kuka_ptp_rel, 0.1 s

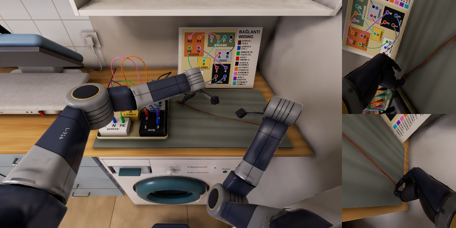R joints -15 31 37 109 -32 -89 -23, 474 -386 957, -11 -33 -94, 93 -36 1, 0, tips 15 36 124, 17 57 126, 6 45 63, -10 42 56, -22 41 51. L joints -6 84 -91 53 46 -66 35, 648 -67 958, 18 34 -93, -89 46 0, 12, tips 15 -28 125, 15 -66 126, 6 -44 74, -10 -40 66, -21 -40 59. Torso joints 590. Base. Head 0 48. Camera 113 -1 1450, 67 0 -75, 0 -100 0

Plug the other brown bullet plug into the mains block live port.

R: PTP_REL {A1 -0.08, A2 -0.44, A3 0.75, A4 1.80, A5 1.25, A6 -1.51, A7 -0.03}
R: GRIP(0.0)
L: GRIP(12.0)
